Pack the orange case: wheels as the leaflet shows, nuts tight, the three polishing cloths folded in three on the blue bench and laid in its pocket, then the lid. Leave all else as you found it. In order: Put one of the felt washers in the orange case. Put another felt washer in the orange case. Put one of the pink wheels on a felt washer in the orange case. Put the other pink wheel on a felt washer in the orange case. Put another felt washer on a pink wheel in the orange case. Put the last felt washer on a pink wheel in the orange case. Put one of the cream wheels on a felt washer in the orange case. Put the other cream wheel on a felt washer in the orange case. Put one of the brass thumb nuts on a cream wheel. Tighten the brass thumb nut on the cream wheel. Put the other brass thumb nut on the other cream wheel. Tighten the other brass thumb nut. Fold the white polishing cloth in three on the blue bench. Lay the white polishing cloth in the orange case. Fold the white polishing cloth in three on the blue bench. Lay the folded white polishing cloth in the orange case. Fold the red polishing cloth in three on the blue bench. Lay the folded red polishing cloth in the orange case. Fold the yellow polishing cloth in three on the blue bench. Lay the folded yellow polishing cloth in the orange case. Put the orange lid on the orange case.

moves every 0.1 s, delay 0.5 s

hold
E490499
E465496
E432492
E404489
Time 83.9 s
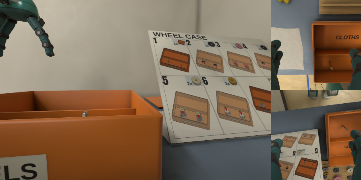C504 R517472276500600499400500495126t500425646i512574647m488574647e590428284 L421483321500600500600500505126t500575645i512426647m488426647e381437259 E497504

E391488
E396488
E420491
hold
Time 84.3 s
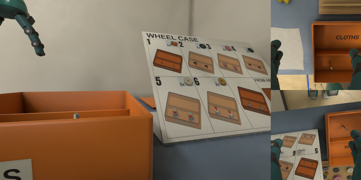C504 R514472277500600499400500491126t500425646i512574647m488574647e587428289 L416483317501600500600500510126t500575645i512426647m488426647e379437253 E490503

hold
hold
hold
hold
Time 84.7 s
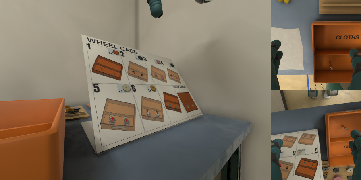C500 R493468280500600499415500448126t500425646i512574647m488574647e553423322 L387478273501600500585500552126t500575645i512426647m488426647e381432199 E466501

hold
hold
E504500
E520502
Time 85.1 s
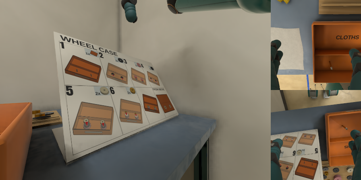C500 R482470278501600499423500436126t500425646i512574647m488574647e536426328 L378481256501600500577500564126t500575645i512426647m488426647e383434183 E460500

E546506
E578509
E607513
E631515
E648517
E656518
E656518
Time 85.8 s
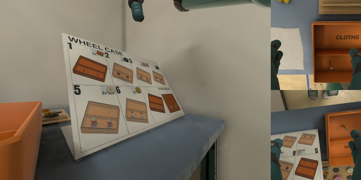C500 R489468279500600499421500439126t500425646i512574647m488574647e545424327 L385479261501600500579500561126t500575645i512426647m488426647e387433187 E467501

E646517
E628515
E602512
E570508
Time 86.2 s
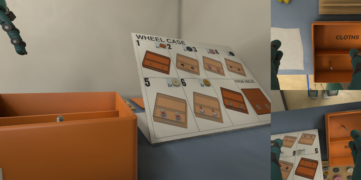C503 R511474280500600499402500481126t500425646i512574647m488574647e583430299 L410485311501600500598500519126t500575645i512426647m488426647e379438244 E494504

hold
hold
hold
hold
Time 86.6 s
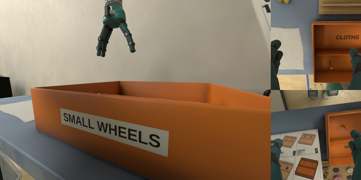C508 R543468261500600499412500547126t500425646i512574647m488574647e610424230 L484479349500600499588500453126t500575645i512426647m488426647e418432316 E535509

hold
hold
hold
R500498500 L500498500
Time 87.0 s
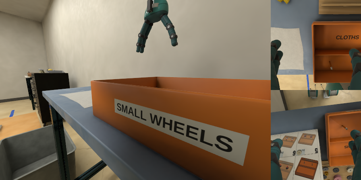C510 R550463248499600499430500571126t500425646i512574647m488574647e604419199 L519474349500600499570500429126t500575645i512426647m488426647e446428338 E545510

R499493499e503503508 L499492500e500503504
R499484499501500499500e505502513 L499482499501500499500e500501506
R499477500e502495511 L499475500e501495504
R499474499e499491508 L499472499e503492503
R499475498500500499500e498488505 L499474499500500500500e503489501
R499476499e496484501 L499476499501500499500e501484498
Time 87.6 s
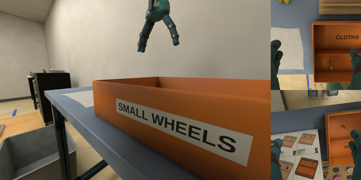C510 R550463247499600499431500572126t500425646i512574647m488574647e604419198 L520473349500600499570500428126t500575645i512426647m488426647e447428338 E546510

R500481500e496485498 L499481500e500484497
R500482500500500500500e496486497 L500482499e501485496
R500484500e496487496 L500484500e501486496
R500487500e495491497 L500487500e502489497
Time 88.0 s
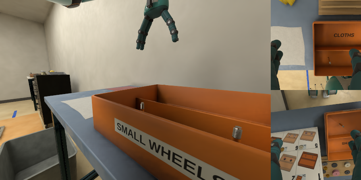C510 R548462247500600501430500572126t500425646i512574647m488574647e604428203 L518472349501600500570499428126t500575645i512426647m488426647e446436340 E546510

R500486501e494491496 L501487500499500501500e504490495
R501488502500500501500e493492493 L502491501e505489492
R504498503498500502500e496502496 L502502502498500502500e506499495
R504504502e500507501 L502508502e505506500
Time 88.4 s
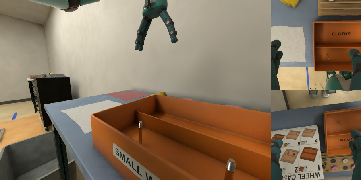C510 R545464249501600501431500572126t500425646i512574647m488574647e599432204 L515474351502600502570500428126t500575645i512426647m488426647e444441341 E546510

hold
hold
hold
hold
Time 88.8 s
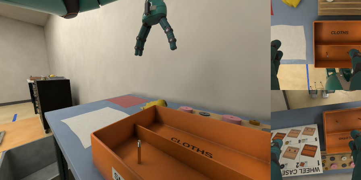C510 R549473243500600500431500572126t500425646i512574647m488574647e599442195 L520483345501600500569499428126t500575645i512426647m488426647e450450332 E546510

L500499500 E490505
E465516
E432531
E405543
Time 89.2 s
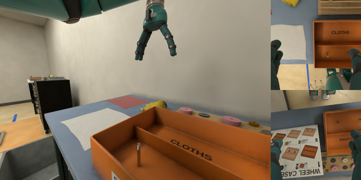C509 R551473247499600499431500572126t500425646i512574647m488574647e602443200 L522484349500600499569500428126t500575645i512426647m488426647e453451337 E546510

E394547
E404542
E433529
hold
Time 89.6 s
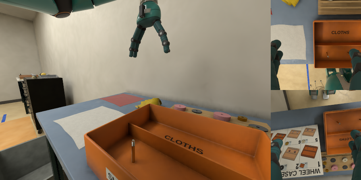C511 R551473250499600499427500569126t500425646i512574647m488574647e603443205 L517484350500600499572500431126t500575645i512426647m488426647e448450334 E541512

hold
hold
hold
hold
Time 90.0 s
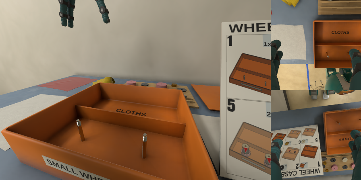C522 R534467264500600499405500532126t500425646i512574647m488574647e601437245 L462478341500600499595500468126t500575645i512426647m488426647e406444298 E517523

hold
E501500
E513498
E539494
E572490
E597486
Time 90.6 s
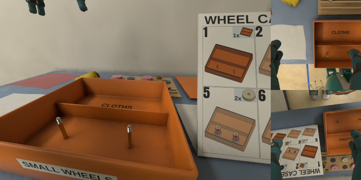C525 R530468268500600499402500521126t500425646i512574647m488574647e598437257 L448479336500600499598500479126t500575645i512426647m488426647e398445287 E512525

E606485
E593486
E563490
hold
hold
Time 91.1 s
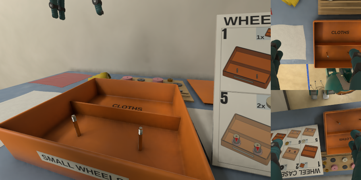C524 R533466265500600499404500529126t500425646i512574647m488574647e600436248 L458477340500600499596500471126t500575645i512426647m488426647e403443295 E520524

hold
hold
hold
hold
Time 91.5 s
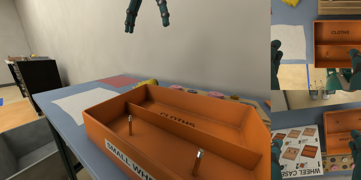C521 R547466247499600499425500566126t500425646i512574647m488574647e601436204 L509477346500600499575500434126t500575645i512426647m488426647e441443328 E544520

hold
B499501498
B498504494
B497508488
B496511483
B495515478
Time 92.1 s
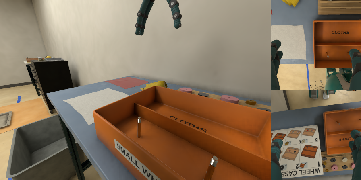C520 R549466243499600499430500572126t500425646i512574647m488574647e599436196 L518477345500600499570500428126t500575645i512426647m488426647e449443332 E546520

B493518473
B492521468
B491523465
B490526460
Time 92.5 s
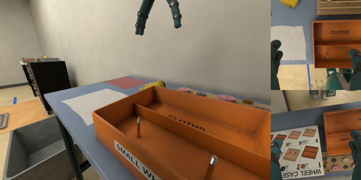C520 R545470244499600499432500573126t500425646i512574647m488574647e595439196 L517481347500600499568500427126t500575645i512426647m488426647e448447335 E546520

B489529456
B489531453
B488533450
B487535448
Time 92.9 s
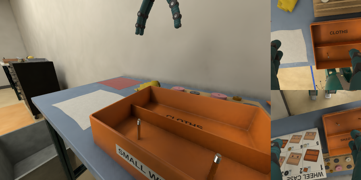C521 R544471244499600500431500572126t500425646i512574647m488574647e595441198 L515482347500600499569500427126t500575645i512426647m488426647e445448333 E546520

B487537445
B487538443
B487538442
B486539441
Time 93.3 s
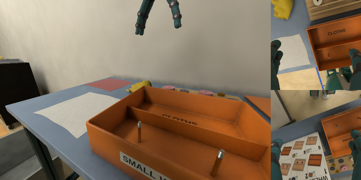C520 R545469244499600500432500573126t500425646i512574647m488574647e596438198 L517479346500600499568500427126t500575645i512426647m488426647e447446334 E546520

B486539441
B486539441
B486539442
B487538443
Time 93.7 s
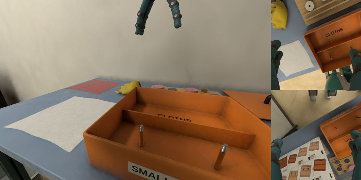C520 R543472242499600500433500575126t500425646i512574647m488574647e592442193 L517483345500600499566500425126t500575645i512426647m488426647e448449335 E546520

B487537444
B487536446
B488534448
B488532451
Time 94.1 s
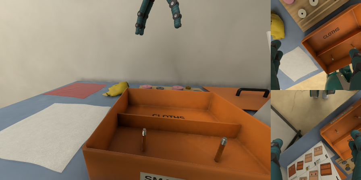C519 R547463245499600500431500573126t500425646i512574647m488574647e600432199 L519473347500600499569500427126t500575645i512426647m488426647e449440334 E546520

B489530455
B490528458
B491525462
B491522466
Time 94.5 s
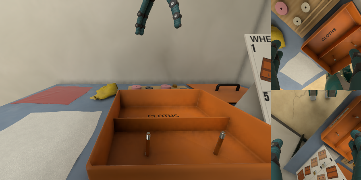C520 R544471243499600500434500575126t500425646i512574647m488574647e592440194 L519481346500600499566500425126t500575645i512426647m488426647e450448337 E546520

B492519471
B494516475
B495513480
B496509485
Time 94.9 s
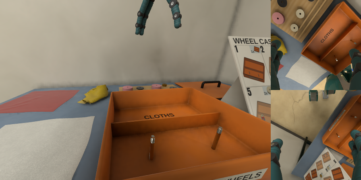C520 R546468243499600499433500574126t500425646i512574647m488574647e595438195 L519479346500600499567500426126t500575645i512426647m488426647e450445335 E546520

B498506491
hold
hold
hold
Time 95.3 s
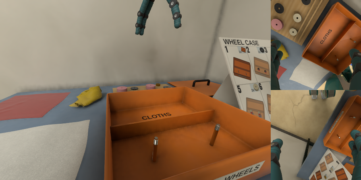C520 R547473248499600499431500572126t500425646i512574647m488574647e597442201 L518483350500600499569500428126t500575645i512426647m488426647e448450338 E546520

hold
hold
hold
hold
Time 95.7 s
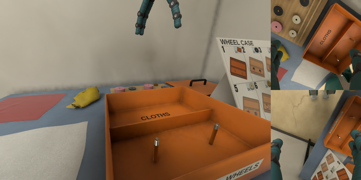C521 R548467243499600499430500571126t500425646i512574647m488574647e599437196 L518478345500600499570500429126t500575645i512426647m488426647e449444331 E546520

E500501
E499511
E498529
E497542
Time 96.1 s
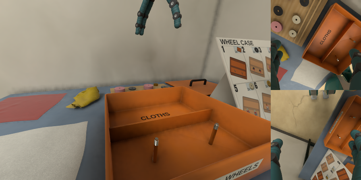C521 R548467243499600499430500571126t500425646i512574647m488574647e599437196 L518478345500600499570500428126t500575645i512426647m488426647e449444331 E546520

E497538
hold
hold
hold
hold
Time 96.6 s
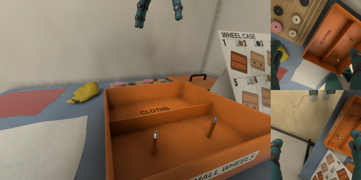C523 R548466243499600499430500571126t500425646i512574647m488574647e599436197 L518477345500600499570500429126t500575645i512426647m488426647e449443331 E546524

hold
hold
hold
hold
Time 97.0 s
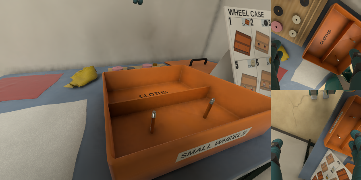C530 R548465247499600499429500570126t500425646i512574647m488574647e600435201 L517476348500600499571500430126t500575645i512426647m488426647e448442334 E545530

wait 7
Lt500499500i500501500m500501500
L498503503500498500500t500491500i500509500m500509500
L497506506500497500500t500488500i500512500m500512500e495498499
L495510510500495500500t500489500i500511500m500511500e493496499
L493512513500492500500t500492500i500511500m500511500
L490517517500490500500t500493500i500511500m500511500
L489518520500489500500t500494500i500511500m500511500
L487522523500487500500t500494500i500511500m500511500
L487524524501486500500t500494500i500511497m500511497
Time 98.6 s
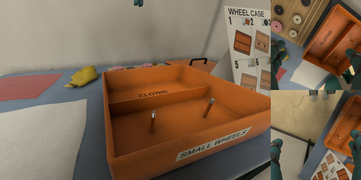C530 R548465247499600499429500570126t500425646i512574647m488574647e600435201 L516478350500600499573500432112t500565646i512436647m488436647e447442333 E545530

L486525525501486500500t500493499i500511493m500511493
L486525526500485500500t500492499i500505496m500505496
L486525526500485500500t500491498i500503496m500503496
L486525525500486500500t500491494
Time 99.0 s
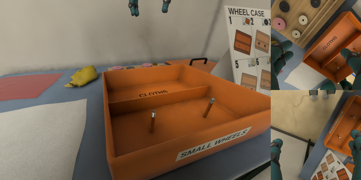C530 R548465247499600499429500570126t500425646i512574647m488574647e600435201 L510486359500600499585499447089t500556646i512450647m488450647e442445334 E545530

L486525525500486500500t500499501i500504499m500504499
L486525525501485500500t500488501i500510498m500510498
L487525525501486500500t500496498i500501500m500501500
L488526524500486500500t500489496i500504499m500504499
